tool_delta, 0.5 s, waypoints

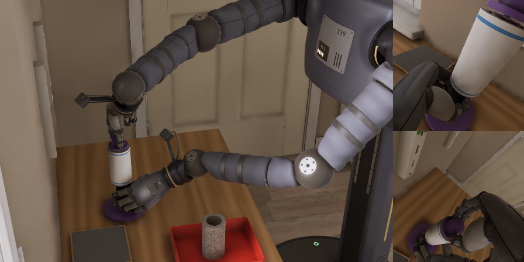R -193 843 1307, 0 100 0, -29 0 96, 24, tips 13 27 124, 24 66 125, 6 66 125, -10 43 56, -22 42 51. L -198 1013 1309, -71 56 43, 52 1 85, 19, tips 15 -28 124, 21 -60 125, 4 -65 126, -12 -64 121, -27 -58 109. Base. Camera 1067, 0 53 85, 100 0 0

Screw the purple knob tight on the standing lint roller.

R503503501500500494501t500499500i500501500m500502500r500499501l501499501 L494499503500499499485t500468487i498515494m501511496r500503499l497500499 B500500500
